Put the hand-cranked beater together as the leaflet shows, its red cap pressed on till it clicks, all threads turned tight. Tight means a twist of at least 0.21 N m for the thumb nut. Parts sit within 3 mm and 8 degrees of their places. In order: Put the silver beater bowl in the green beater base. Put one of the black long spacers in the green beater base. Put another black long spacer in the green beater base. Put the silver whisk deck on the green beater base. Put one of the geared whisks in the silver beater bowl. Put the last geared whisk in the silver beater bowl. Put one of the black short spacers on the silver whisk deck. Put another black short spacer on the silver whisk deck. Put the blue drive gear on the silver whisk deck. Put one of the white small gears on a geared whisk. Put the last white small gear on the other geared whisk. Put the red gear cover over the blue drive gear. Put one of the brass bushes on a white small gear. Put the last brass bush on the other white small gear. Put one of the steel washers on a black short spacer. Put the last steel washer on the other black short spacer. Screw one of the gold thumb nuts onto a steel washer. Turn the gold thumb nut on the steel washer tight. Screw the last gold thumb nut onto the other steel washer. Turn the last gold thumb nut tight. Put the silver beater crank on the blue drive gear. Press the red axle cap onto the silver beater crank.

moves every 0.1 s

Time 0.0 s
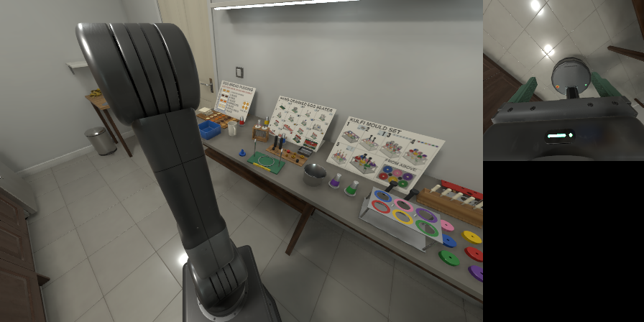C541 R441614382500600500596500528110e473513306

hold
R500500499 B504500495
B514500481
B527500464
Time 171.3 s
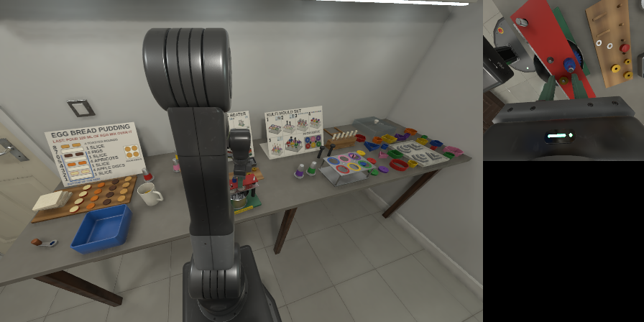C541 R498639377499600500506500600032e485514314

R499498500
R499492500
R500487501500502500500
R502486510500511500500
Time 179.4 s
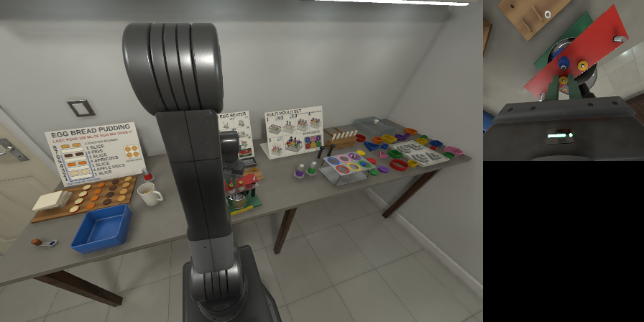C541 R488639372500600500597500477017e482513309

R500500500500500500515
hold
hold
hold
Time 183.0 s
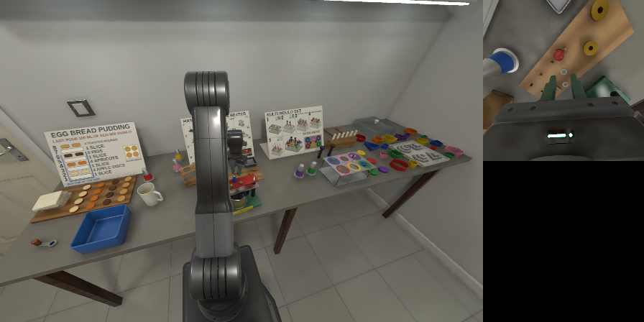C541 R491661413500600500592500460028e480533352

R500514499
R500518499
R500518498
R500513498
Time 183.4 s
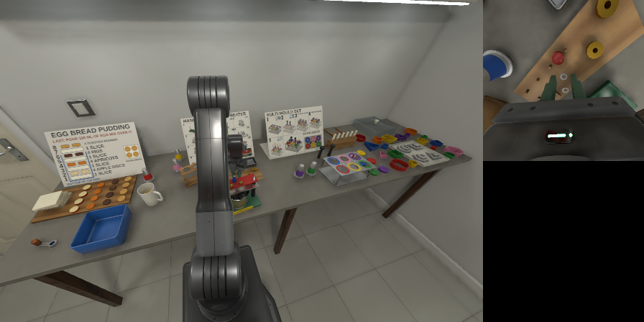C541 R491667413500600500592500460028e480537357

R500507499
hold
R500500499
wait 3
R500499499500500500483
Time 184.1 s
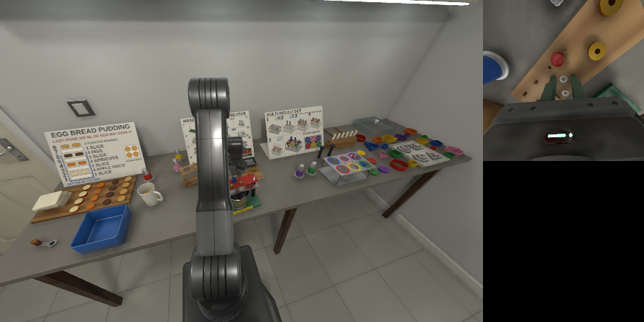C541 R492670413500600500592500460028e480538358

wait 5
R500499499500500500496
R500499499500500500505
hold
hold
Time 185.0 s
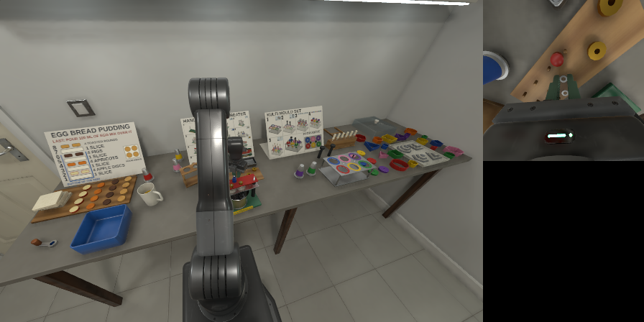C541 R492670413500600500592500460014e480538358

R499491499
R500481499
R501467498
R502456496
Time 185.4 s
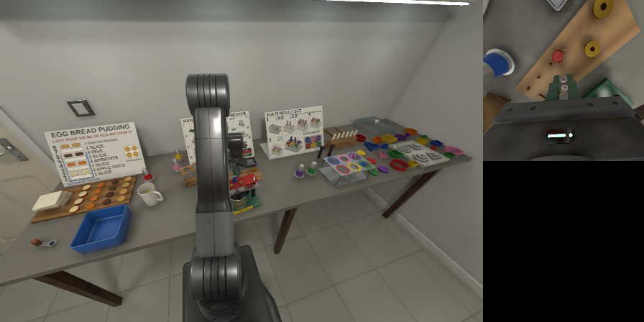C541 R492662413500600500592500460014e480534353

R505449492
R509448486
R514452479
R518458472
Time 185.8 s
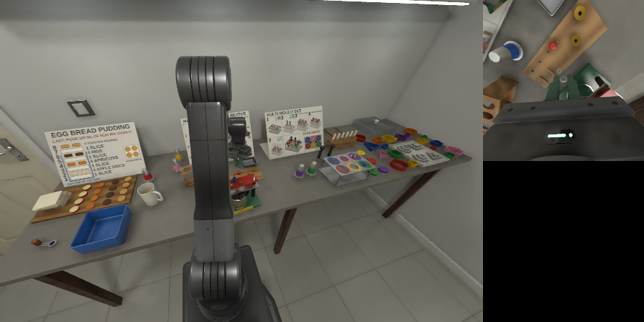C541 R495643409500600500592500460014e483523337

R524468465
R528477459
R529487458
R527495460
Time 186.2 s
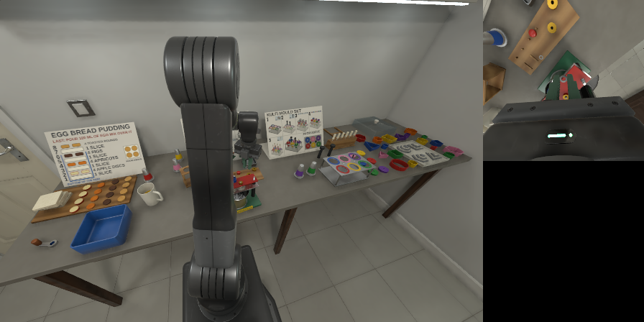C541 R507630392499600500592501460014e487516320

R520501470
R512503481
R505503491
R502501497
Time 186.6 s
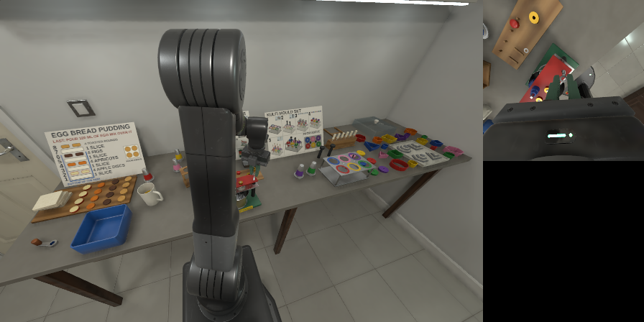C541 R514630382500600500592500460014e489514315

hold
hold
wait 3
R499500500
hold
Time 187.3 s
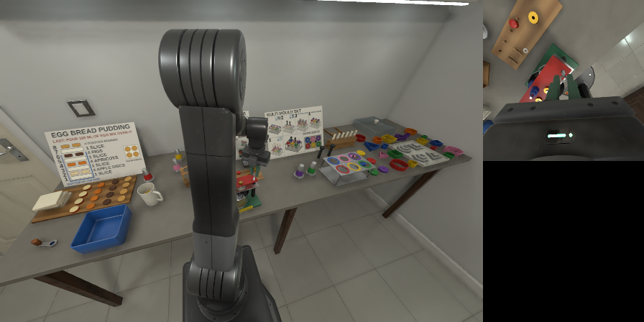C541 R514631383500600500592500460014e489514315

hold
hold
R499504499
R499508499
R500510499
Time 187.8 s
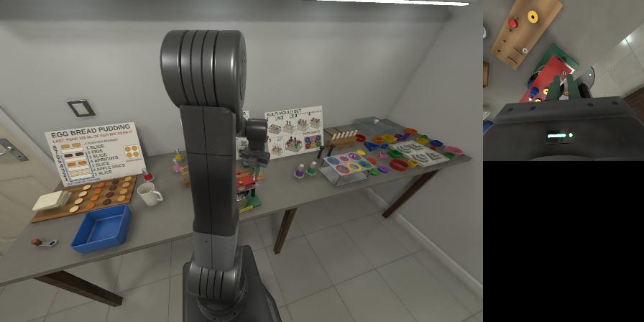C541 R514632383500600500592500460014e489515316

R500509499
R500505499
hold
hold
